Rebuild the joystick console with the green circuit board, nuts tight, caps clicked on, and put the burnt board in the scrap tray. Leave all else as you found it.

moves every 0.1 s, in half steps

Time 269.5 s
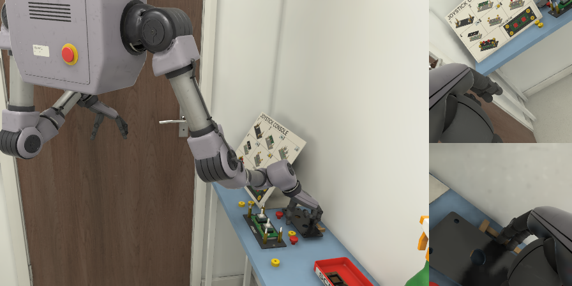C520 R586671527501600500597499523081t515499624i525595626m505595625r489540566l473538559e507595467 L407621578500600500406500465096t515512623i526395624m505394625r484394622l460398603e365601499

Rt500502500i500499500m500498500
Rt500505500i500496500m500495500
Rt500505500
Rt500505500i500496500m500495500
Rt500505500i500496500m500495500
Rt500505500i500496500m500495500
Rt500499500i500496500m500501500
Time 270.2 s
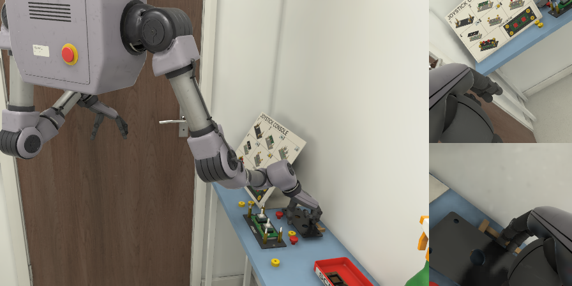C520 R586670527501600500597499523070t515504624i524588626m505589625r489540566l473538559e507595467 L407621578500600500406500465096t515512623i526395624m505394625r484394622l460398603e365601499

Rt500506500i500498500m500498499
Rt501514500i500496500m500494499r500500497l500500498
Rt501521499i500493500m500491499
Rt501519499r500500497l500500497
Rt501519499i499491500m500490499r500500497
Rl500500498
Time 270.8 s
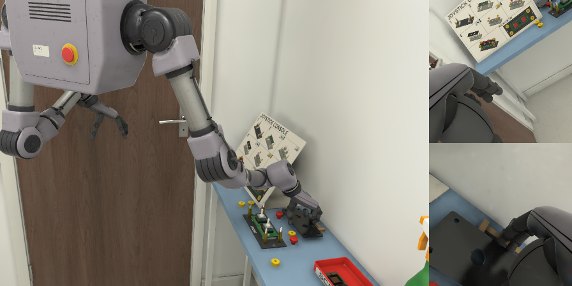C520 R586671527501600500597499523067t515507624i524589625m505589625r489540562l473538556e507595467 L407621578500600500406500465096t515512623i526395624m505394625r484394622l460398603e365601499

Rr500500497l500500498
hold
Rr500501497l500501498
R500492500
R500482500
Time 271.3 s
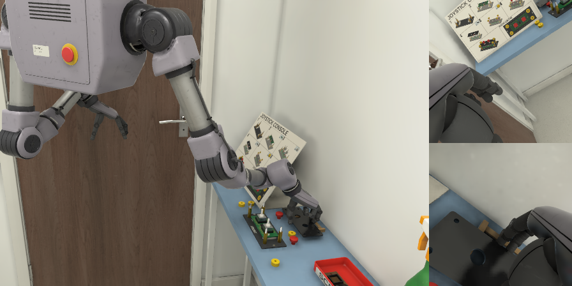C520 R586669527501600500597499522067t515506624i524588625m505588625r488541557l473538553e507595466 L407621578500600500406500465096t515512623i526395624m505394625r484394622l460398603e365601499

R500466500r500501498l500501498
R492450497
R468440490
R440440479500500500500
R415460472
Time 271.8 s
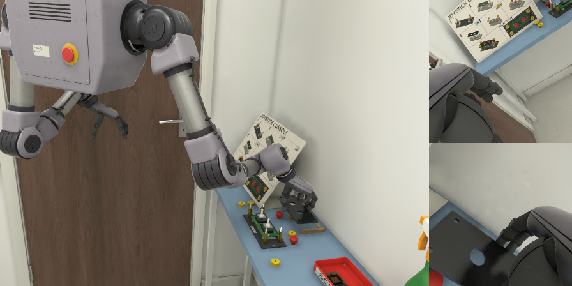C520 R577655524502600500597498522067t515506624i524588625m505588625r488542556l472539551e505594454 L407621578500600500406500465096t515512623i526395624m505394625r484394622l460398603e365601499

R404482467
R405494468
R413500471
R430504478
R449508484
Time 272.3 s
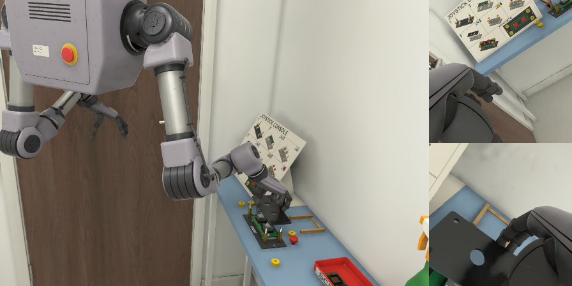C520 R554654517502600500597498522067t515506624i524588625m505588625r488542556l472539551e490595441 L407621578500600500406500465096t515512623i526395624m505394625r484394622l460398603e365601499

R473510491
R491512496
hold
R500502500
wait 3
R500500500
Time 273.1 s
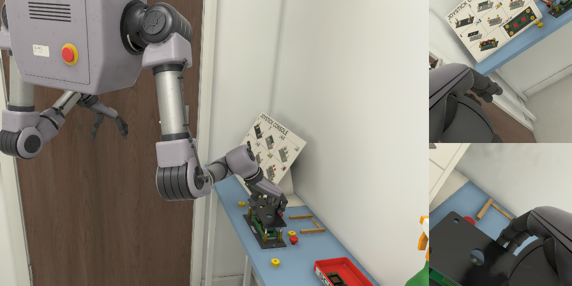C520 R552656516501600500597499522067t515506624i524588625m505588625r488542556l472539551e486596440 L407621578500600500406500465096t515512623i526395624m505394625r484394622l460398603e365601499

R500504500502498499500
R500506500
R500506500499498498500
R498504501
hold
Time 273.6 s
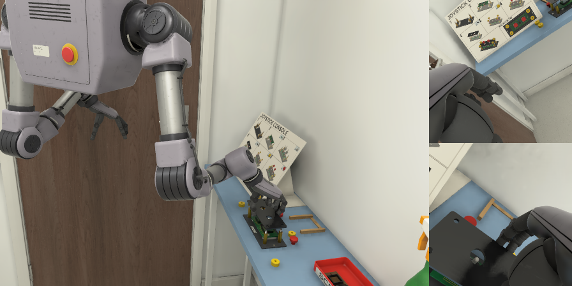C520 R552657516502600500597498524067t515506624i524588625m505588625r488542556l472539551e485596441 L407621578500600500406500465096t515512623i526395624m505394625r484394622l460398603e365601499

R500502500
R500506500
R500510500
R500510500
R500508500
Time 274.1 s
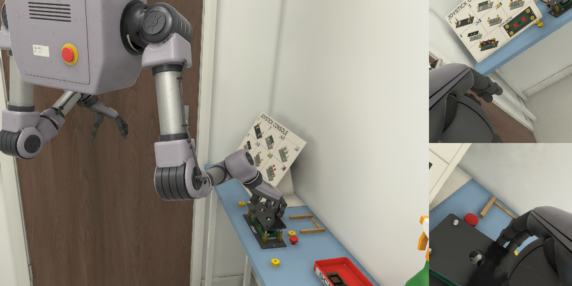C520 R552659516502600500597498524067t515506624i524588625m505588625r488542556l472539551e485596441 L407621578500600500406500465096t515512623i526395624m505394625r484394622l460398603e365601499

R500510500
R500510500
R500510500
R500500500
hold
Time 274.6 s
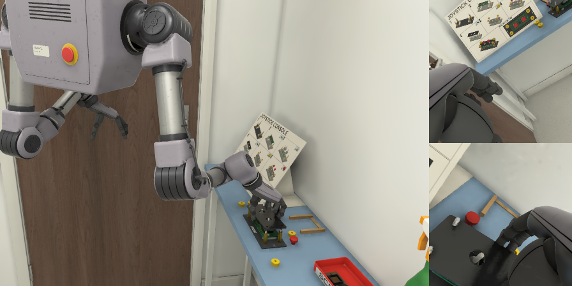C520 R552660516502600500597498524067t515506624i524588625m505588625r488542556l472539551e485596442 L407621578500600500406500465096t515512623i526395624m505394625r484394622l460398603e365601499

hold
hold
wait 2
R500478500
R500460500
R499470498
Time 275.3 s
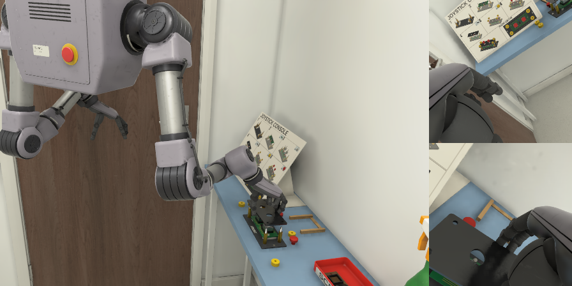C520 R552655516503600500597497524067t515506624i524588625m505588625r488542556l472539551e486596440 L407621578500600500406500465096t515512623i526395624m505394625r484394622l460398603e365601499

hold
hold
hold
R501498502
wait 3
R500502500
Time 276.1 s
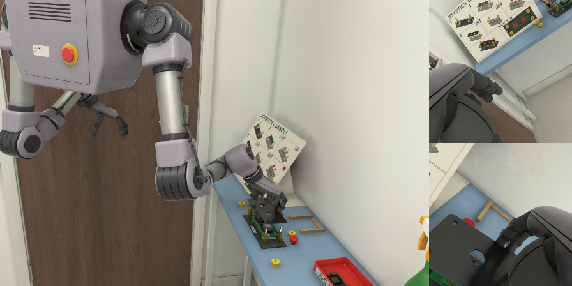C520 R552655516502600500597498524067t515506624i524588625m505588625r488542556l472539551e486595440 L407621578500600500406500465096t515512623i526395624m505394625r484394622l460398603e365601499

R500504500502500499500
R499506498503500501500
R499508498503502501500
R501508497504502498500
R500508500
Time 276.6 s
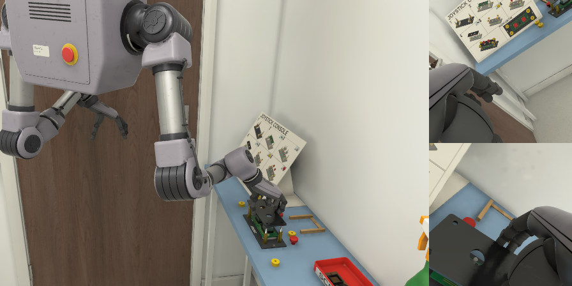C520 R552657516503600503597497523067t515506624i524588625m505588625r488542556l472539551e485595439 L407621578500600500406500465096t515512623i526395624m505394625r484394622l460398603e365601499

R500508500503500501500
R500508500
R500508500
R500510500
R500510500
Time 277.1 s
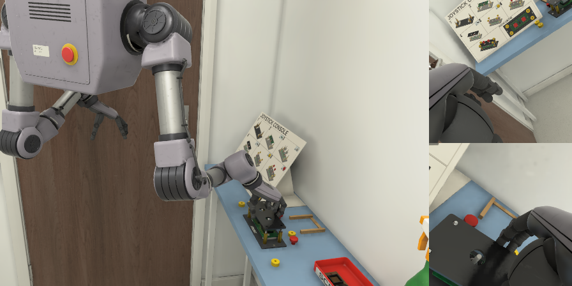C520 R552659516502600504597497523067t515506624i524588625m505588625r488542556l472539551e485596440 L407621578500600500406500465096t515512623i526395624m505394625r484394622l460398603e365601499

R500510500
R500510500
R500510500
R500508500
R500508500
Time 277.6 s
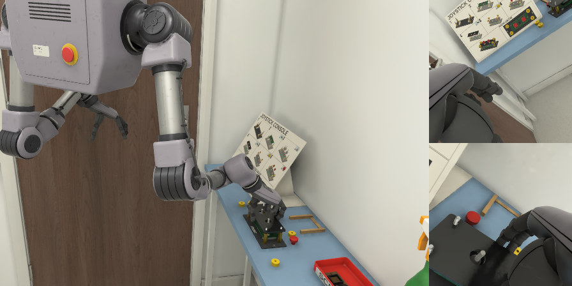C520 R552662516502600504597497523067t515506624i524588625m505588625r488542556l472539551e484596441 L407621578500600500406500465096t515512623i526395624m505394625r484394622l460398603e365601499

R500508500
hold
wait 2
Rt501509500i500496500m500495500
Rt500499500i500499500m500499500
Ri500501500m500501500
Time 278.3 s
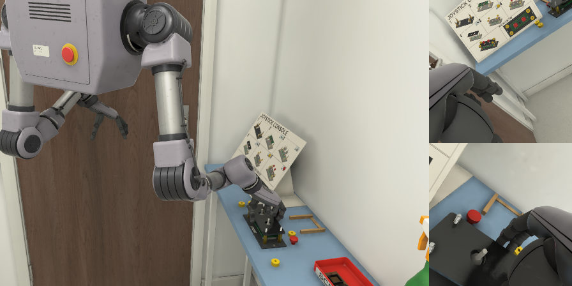C520 R552663516502600504597497523069t515504624i524589625m505589625r488542556l472539551e484596441 L407621578500600500406500465096t515512623i526395624m505394625r484394622l460398603e365601499

hold
Rt500501500i500501500m500501500
Rt500499500i500501500m500501500
Rt500496500i500505500m500505500
Rt500495500i500504500m500504500
Rt500497500i500502500m500502500r500499502l500499502
Rr500499505l500499504
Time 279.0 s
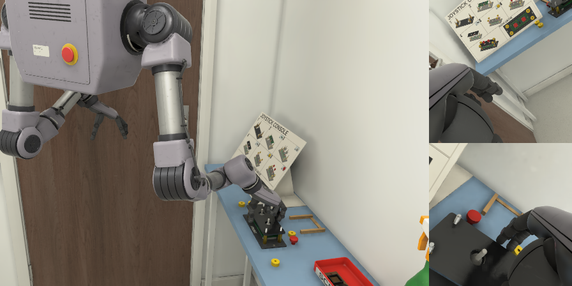C520 R552663516502600504597497523079t515500624i525593625m505594625r488541557l473539553e484596441 L407621578500600500406500465096t515512623i526395624m505394625r484394622l460398603e365601499

R500494500r500498507l500498505
R500480500l500499505
R500478500r500499505l500500504
hold
R500498500
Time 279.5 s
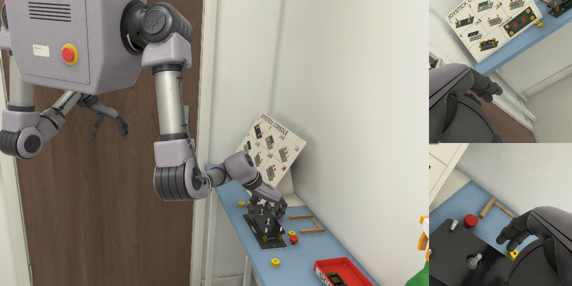C520 R552659516502600504597497523079t515500624i525593625m505593625r489540565l473538559e485596440 L407621578500600500406500465096t515512623i526395624m505394625r484394622l460398603e365601499

hold
Rr500500501
R497488511500488500500t500504500i500496500m500496500
R495464530499464498500t500508500i499493500m500493500
R494458546499446498500t500510500i499490500m500490500
R494472553498438501500t500511500i499490500m500489500
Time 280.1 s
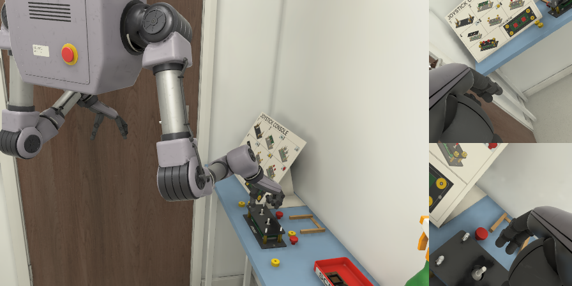C520 R551654522502600503589496545065t515507624i524586625m505587625r489540566l473538559e488594438 L407621578500600500406500465096t515512623i526395624m505394625r484394622l460398603e365601499

R491488556498436501500t500511500i499489500m500489500
R491494556500436500500t500511500i499489500m500489500
R492498554500436500500t500509500i500495500m500495500
R493500551498436501500t500502500i500495500m500495500
R494500553498434501500t500502500
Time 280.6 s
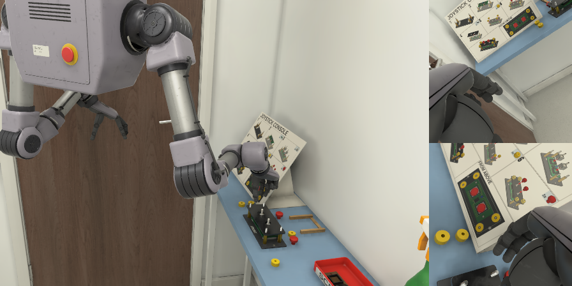C520 R548652536501600502548498588038t515521624i523574625m505573625r489540566l473538559e497594444 L407621577500600500406500465096t515512623i526395624m505394625r484394622l460398603e365601499

R493500551500434500500t501502500
R492502549500436500500t501500500
R491504552498436501500t500502500i500499500m500499500
R493512556496434502500t500501500i500501500m500501500
R493524556498434501500i500501500m500501500
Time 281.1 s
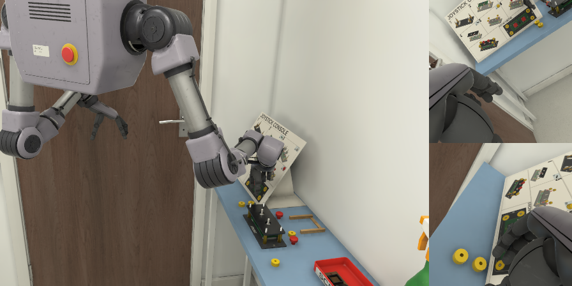C520 R546654551501600501488499599034t515522624i523571625m505571625r489540566l473538559e507594460 L407621578500600500406500465096t515512623i526395624m505394625r484394622l460398603e366601499

R493534547498442501500
R493542531498454501500
R497538515500470500500i500499500
R500524504500486500500
R499512498
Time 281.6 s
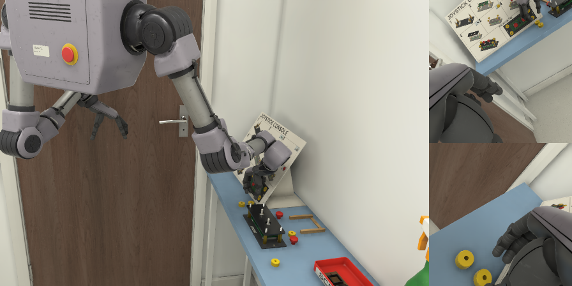C520 R545663558500600500453500588034t515522624i523571625m505572625r489540566l473538559e510594478 L407621578500600500406500465096t515512623i526395624m505394625r484394622l460398603e365601499

hold
hold
hold
R501516502
R499532503500502500500
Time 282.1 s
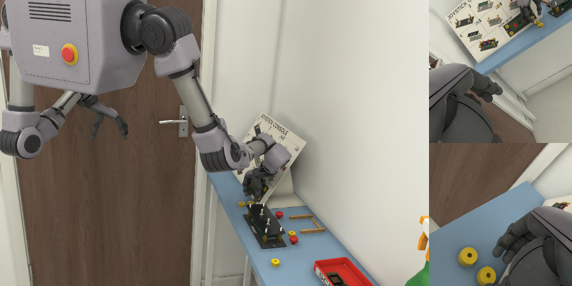C520 R545666558500600500453500588034t515522624i523571625m505572625r489540566l473538559e510594479 L407621578500600500406500465096t515512623i526395624m505394625r484394622l460398603e365601499

R499536503
R500532500
R500520500
hold
hold
hold
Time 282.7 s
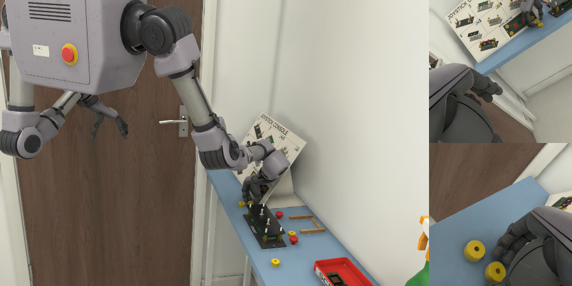C520 R545671558500600500453500588034t515522624i523571625m505572625r489540566l473538559e509594482 L407621578500600500406500465096t515512623i526395624m505394625r484394622l460398603e365601499

Rt500502500i500498500m500498500
Rt500505500i500495500m500495500
Ri500495500
Rt500504500i499495500m500495500
Rt500504500i499495500m500495500
Rt500504500i499495500m500495500
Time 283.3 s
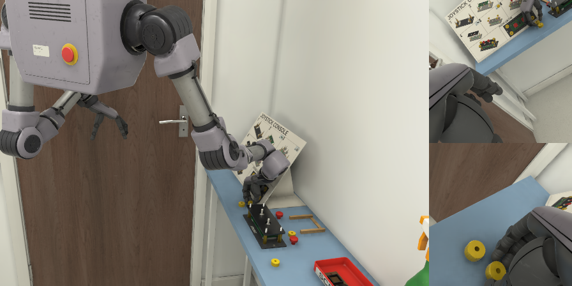C520 R545671558500600500453500588022t515528624i522564626m505565625r489540566l473538559e509594482 L407621578500600500406500465096t515512623i526395624m505394625r484394622l460398603e365601499

Rt500504500i499494500m500495500
Rt500503499i500498499m500499499
Rt501510497i500495498m500496498r500501498l500500499
Rt502518495i499493497m500494497r500500497l500500497
Rt502519494i499491497m500492497r500500497
